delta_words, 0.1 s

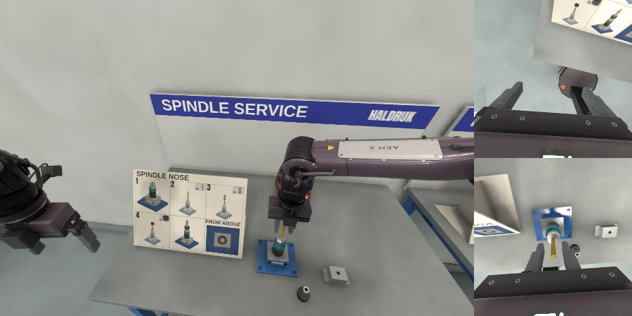R 144 523 330, 1 100 0, 99 -1 -12, 32. L -372 400 208, 0 100 0, 100 0 3, 110. Base. Camera 714, 0 61 80, 100 0 0

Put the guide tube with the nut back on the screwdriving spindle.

R right 0 tipaway 0 L near 1 tipaway 0 B500500500
